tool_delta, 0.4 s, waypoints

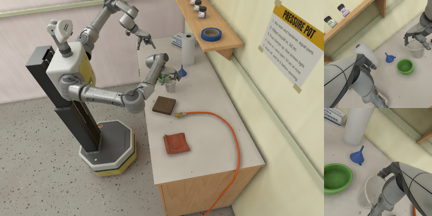R -2 897 1023, 0 100 0, 95 0 31, 104, tips 9 -10 133, 26 112 135, 7 113 136, -11 43 72. L -166 762 1246, 0 100 0, -99 0 -10, 74, tips 9 10 133, 16 -112 134, 7 -47 80, -11 -43 71. Camera 984, -5 76 65, 100 7 0

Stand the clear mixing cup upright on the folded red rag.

R500500504500500500500t501502501i500498501m500498500r500500500 L500500500500500500499t500499500i500501500m500500499r500500500
